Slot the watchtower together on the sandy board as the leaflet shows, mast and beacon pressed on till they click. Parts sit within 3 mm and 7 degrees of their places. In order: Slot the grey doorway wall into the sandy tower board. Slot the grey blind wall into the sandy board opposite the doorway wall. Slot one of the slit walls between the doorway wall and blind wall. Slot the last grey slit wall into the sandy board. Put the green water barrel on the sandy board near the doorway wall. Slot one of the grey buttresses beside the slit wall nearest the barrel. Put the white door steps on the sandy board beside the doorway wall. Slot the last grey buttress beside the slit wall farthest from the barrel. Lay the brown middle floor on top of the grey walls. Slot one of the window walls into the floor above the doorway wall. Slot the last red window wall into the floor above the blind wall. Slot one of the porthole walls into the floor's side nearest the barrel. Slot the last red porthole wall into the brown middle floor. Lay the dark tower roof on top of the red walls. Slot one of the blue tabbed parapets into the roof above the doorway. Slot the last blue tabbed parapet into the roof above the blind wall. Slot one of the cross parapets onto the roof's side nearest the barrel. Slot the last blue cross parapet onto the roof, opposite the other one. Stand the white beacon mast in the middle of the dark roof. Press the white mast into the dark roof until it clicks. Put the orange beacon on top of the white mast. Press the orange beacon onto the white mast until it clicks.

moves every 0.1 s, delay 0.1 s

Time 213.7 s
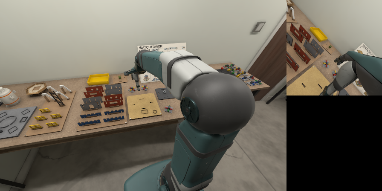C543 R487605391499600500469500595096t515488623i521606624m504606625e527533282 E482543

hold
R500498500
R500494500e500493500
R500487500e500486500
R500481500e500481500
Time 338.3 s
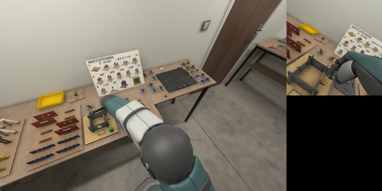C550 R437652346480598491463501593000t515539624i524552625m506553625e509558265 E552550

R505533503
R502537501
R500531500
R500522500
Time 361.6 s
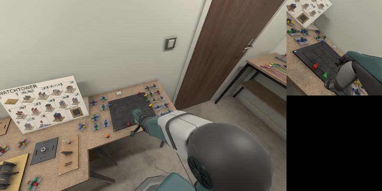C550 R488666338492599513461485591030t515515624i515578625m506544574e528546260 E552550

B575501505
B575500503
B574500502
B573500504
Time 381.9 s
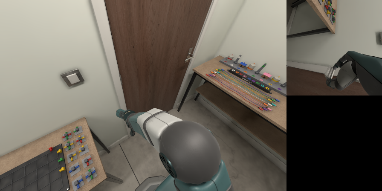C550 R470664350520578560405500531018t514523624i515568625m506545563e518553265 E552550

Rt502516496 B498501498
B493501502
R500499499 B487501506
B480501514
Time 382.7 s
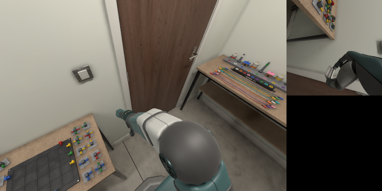C550 R469664350519578560405500531018t514523624i515568625m506545563e517553264 E552550

B453498535
Rt503516496 B448498538
B444497539
B441497539
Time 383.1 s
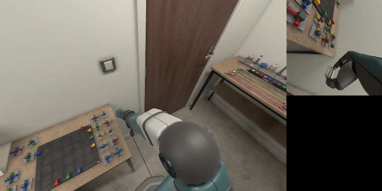C550 R469664350519578560405500531018t515523624i515568625m506545563e521553267 E552550

B437496540
B433496540
B431495540
R500499499500500500500 B429495539
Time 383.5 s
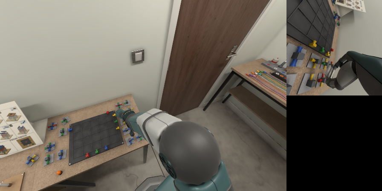C550 R469664350519578560405500531018t516523624i515568625m506545563e518553264 E552550

B428495537
B427496535
B427496536
B427496536
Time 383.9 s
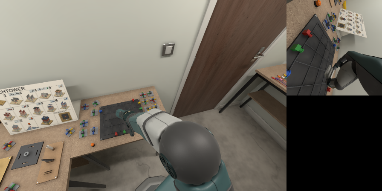C550 R470664350520578560405500531018t516523624i515568625m506545563e518553264 E552550

B427496536
B428496534
B429496533
R500500500 B432497532
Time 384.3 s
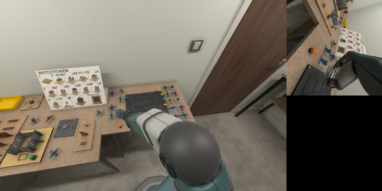C550 R469664350519578560405500531018t516523624i515568625m506545563e522553267 E552550

B435497530
B437497530
B441497528
B445498525
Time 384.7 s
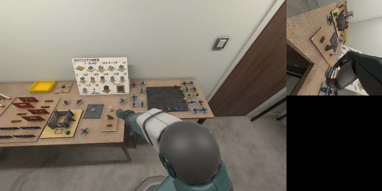C550 R470664350520578560405500531018t516523624i515568625m506545563e518553265 E552550

B450498522
B454498520
B459499517
R501499500 B465499512
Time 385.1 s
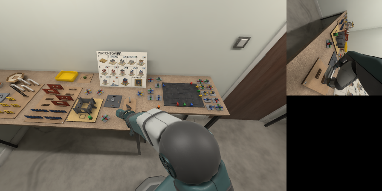C550 R470664350520578560405500531018t516523624i515568625m506545563e518553265 E552550

B470499511
B475499508
B481500504
B488500502
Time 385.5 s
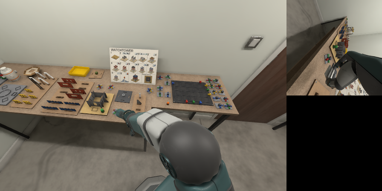C550 R470663350520578560405500531018t516523624i515568625m506545563e519553266 E552550

B494500501
hold
hold
hold
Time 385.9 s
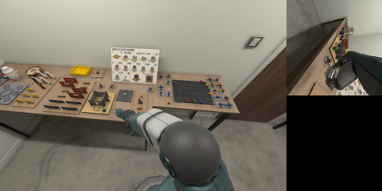C550 R470663350520578560405500531018t516523624i515568625m506545563e518553265 E552550

hold
B500500500 E509500
E533500
E566500
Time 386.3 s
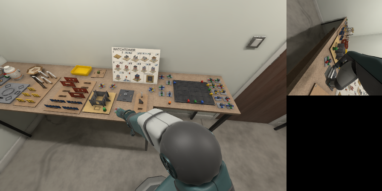C550 R472663351521578559406500533018t516523624i515568625m506545563e518553264 E553550

E596500
Rt500516496 E613500
E611500
E589500
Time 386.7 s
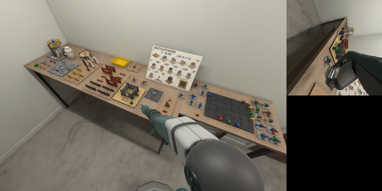C550 R527663350545578544430500571018t515523624i515569625m506545563e531553252 E580550

E554500
hold
hold
hold
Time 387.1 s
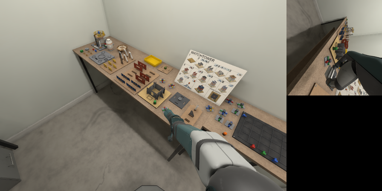C550 R549663343552578535444500583018t515523624i515569625m506545563e534553245 E590550

hold
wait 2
R494499510500499500500
R486498521500497500500
R480497531500496500500
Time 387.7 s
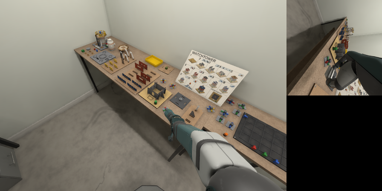C550 R547663346552578536443500582018t515523624i515569625m506545563e533554247 E591550

R475496537500495500500
R473495540500495500500
R472495541500496501500
R471496541500496501500
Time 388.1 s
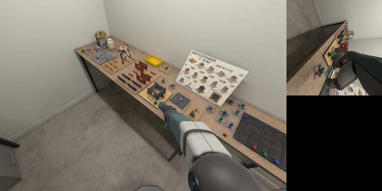C550 R538662360550578538439501579018t515523624i515569625m506545563e530560253 E591550

R471496541500496500500
R471495541500496500500
R471495541500496500500
R472496540501496500500
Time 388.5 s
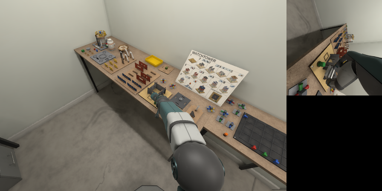C550 R526660378547579540434501575018t515523624i515569625m506545563e526571261 E591550

R473500539501497500500
R477513532501497500500
R484526523
R491530512
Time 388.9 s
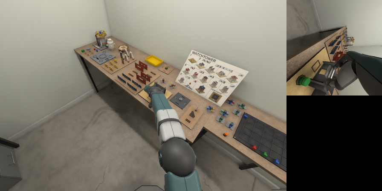C550 R515663395545579542430501571018t515523624i515569625m506545563e521596271 E591550

R496526503
R499518500501500500500
R500512500t502516496
R500506500
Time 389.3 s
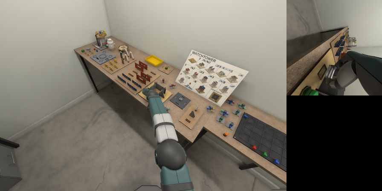C550 R513672397544579543430501571018t515523624i515569625m506545563e520602272 E591550

hold
hold
hold
hold
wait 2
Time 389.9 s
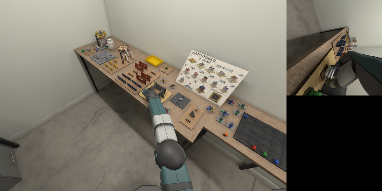C550 R513674397544579543430500571018t515523624i515569625m506545563e520603272 E591550

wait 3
R501502499
R501503498
R501504498
R500504499
R500504500
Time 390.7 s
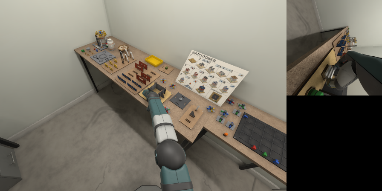C550 R514675397544579543430500571018t515523624i515569625m506545563e520603272 E591550

R500503500
R500503499
R500503499
hold
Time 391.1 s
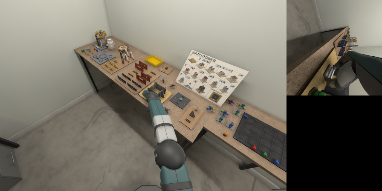C550 R514677397544579543430500571018t515523624i515569625m506545563e520604272 E591550

R500501500
hold
hold
hold
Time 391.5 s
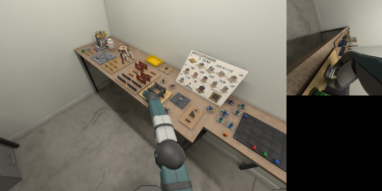C550 R514677397544578543430500571018t514524624i515569625m506545563e520605272 E591550

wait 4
Rt503513497i502488497
Rt501505499i501495499
Rt500499500i500501500
Rt500497500i500503500
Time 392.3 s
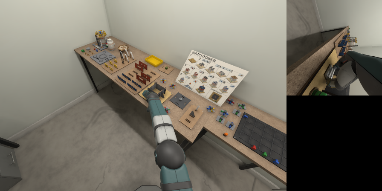C550 R514677397544579543430500571019t514523624i515570625m506545563e520605272 E591550

Rt500495500i500504500
Rt500492500i500508500m500499505
Rt501494500i500506500m500498507
Rm500499509
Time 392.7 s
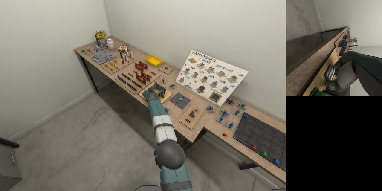C550 R514677397544579543430500571028t514517624i515576625m506544565e520605272 E591550

hold
Rm500501504
Rm500500503
Rm500500502
hold
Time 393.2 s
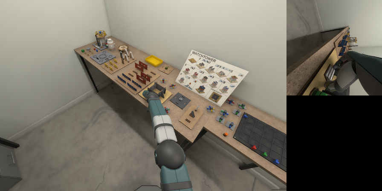C550 R514677397544579543430500571031t515515624i515578625m506543574e520605272 E591550

R500499499
R500490499
R500480500
R500469500
R500465500
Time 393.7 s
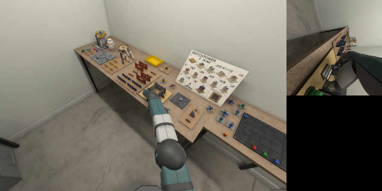C550 R514672397544579543430500571031t515515624i515578625m506543574e520599272 E591550

R500469500
R500479499499500500500
R500489500
hold
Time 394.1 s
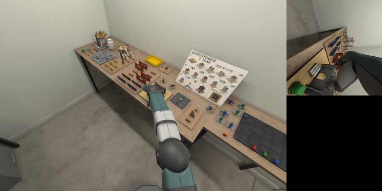C550 R514660397544579543430501571031t515515624i515578625m506543574e520594270 E591550

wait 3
Rt500500501i500501501
Rt500495502i502507502m499501510
Rt500485502i505517501m499509530
Rt500478500i506522499m499536547
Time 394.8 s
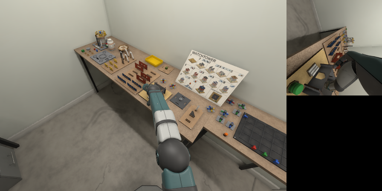C550 R514660397544579543430501571036t515512625i516583627m506543580e520594270 E591550

Rt500479497i506519497m500558540
Rt500486497i504512497m501553521
Ri503504499m501530503
Rm501513499
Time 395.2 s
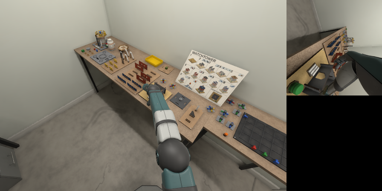C550 R514660397544579543430501571096t515489623i522602625m506599626e520594270 E591550

Ri501503499
hold
R503499498500501501500
R509497495499505504500
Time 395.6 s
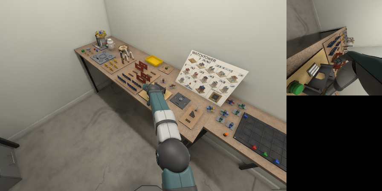C550 R514660397544579543430501571096t515487623i524605624m506606625e520594270 E591550

R516495492498509507500t500511501i500490501m500489500
R522495490497512510500t500512501i500486501m500487500
R525497489497514511500t500515501i500487500m500488500
R526498488497514511500t500513500i500489500m500488500
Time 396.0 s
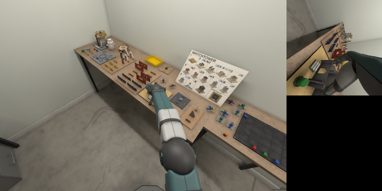C550 R520659394541584536439496579086t515496624i524596626m506598625e523589269 E591550

R526497488497514511500t500513500i500488500m500488500
R527498488497515512500t500513500i500488500m500488500
R526498488497515512500t500512500i500489500m500488500
R526498488497515511500t500510500i500488500m500488500
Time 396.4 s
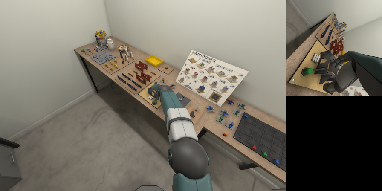C550 R532658387530593523461490592053t515513624i524580625m506582625e530581266 E591550

R526497488498515511500t500509500i500488500m500488500
R527497488498515511500t500509500i500488500m500488500
R526498488498515510500t500509500i500494500m500489500
R526498488498515510500t500510500i500494500m500495500
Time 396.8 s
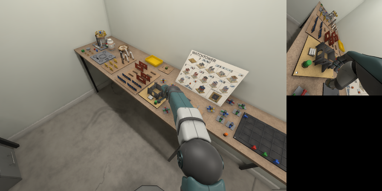C550 R542657382518597514485489598028t515524624i524566626m506568625e535577264 E591550

R526498487499515510500t500503500i500496500m500496500
R526498487499515510500t500504500m500498500
R526498488499515510500t500502499i500498499m500497499
R526499488499516510500t500502500i500499500m500499500
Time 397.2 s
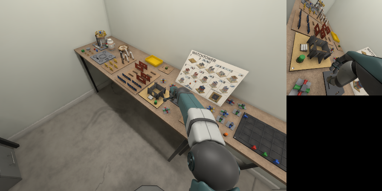C550 R551657377507599510506490599017t515530624i524562626m506563625e538574262 E591550

R526499487499516510500t500504499i500498499m500498499
R525498487499516510500t501509498i499495499m500496499
R526498487499516510500t500500501i500501500m500500501
R525499487500515509500t500498501m500501501
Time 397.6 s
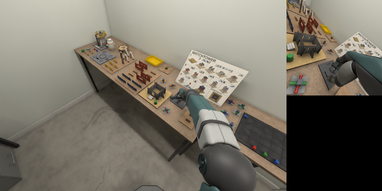C550 R562656372494599508531494595010t515534624i523559625m506560624e543571259 E591550

R523499489500513508500
R517499491500510506500m500501500
R511499495500506504500
R505500498500503502500
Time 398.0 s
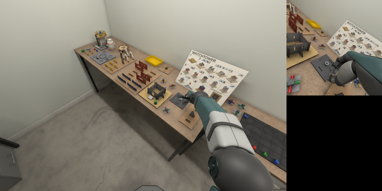C550 R571656367483598511551499586013t515533625i524561625m506561625e547569257 E591550

R502500499
hold
hold
hold
B499500499
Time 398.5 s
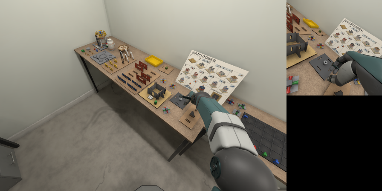C550 R572656366482598511552500585013t515533625i524561625m506561625e547569257 E591550

B494500490
B484500473
R500499499 B474501456
B469501448
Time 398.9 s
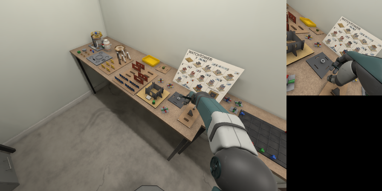C550 R572656366482598511552500585013t515533625i524561625m506561625e547569257 E591550

R500500499500500500500 B470501451
B477501463
B489500480
R501500500
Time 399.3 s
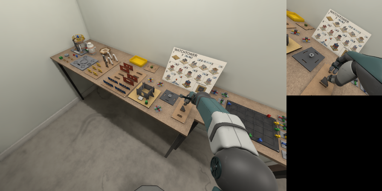C550 R572656366482598511552500585013t515533625i524561625m506561625e548569257 E591550

R500500501
hold
hold
hold
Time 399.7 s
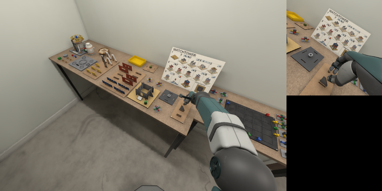C550 R572656367482598511552500585013t515533625i524561625m506561625e547569257 E591550

hold
R501506500
R502513500
R502514500
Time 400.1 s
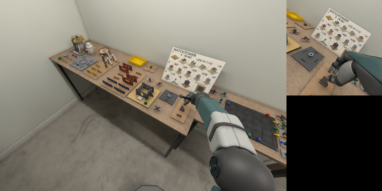C550 R572658367482598511552500585013t515533625i524561625m506561625e548570258 E591550

R501511499
R501506499
hold
hold
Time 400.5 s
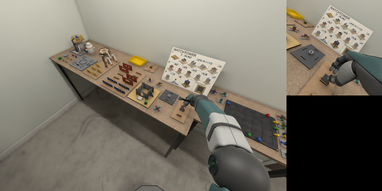C550 R572662367482598511552500585013t515533625i524561625m506561625e548571258 E591550

hold
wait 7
R499509499501502501500
R499519498501503502500
R499523499501502502500
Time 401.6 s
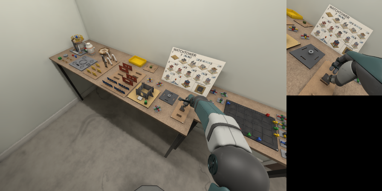C550 R572664366481598512554500584014t515533625i524561625m506561625e548572259 E591550

R500522500
R500520499
R500517499500500500500
R500509500
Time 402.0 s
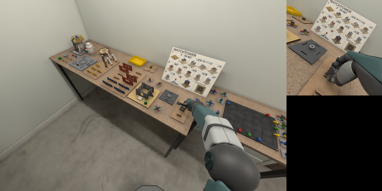C550 R572674366480597513555500584014t515533625i524561625m506561625e549577261 E591550

R500503500
hold
Rt500506500i500496500m500495500
hold
Rt500506500i500495500m500495500
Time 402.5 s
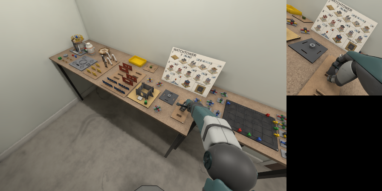C550 R572675366480597513555500584009t515535625i524560625m506559625e549578262 E591550

Rt500505500i500495500m500495500
Rt500505500i500495500m500495500
Rt500500499i500495500m500499500
Rt500506498i499498499m500498498
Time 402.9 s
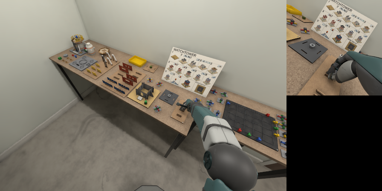C550 R572675366481597513555500584001t515539625i524555626m506555626e549578262 E591550

Rt501513496i499496498m500495497
Rt502519493i498494497m499492496
Rt502518493i498493497m499491496
Ri498491496m499490495
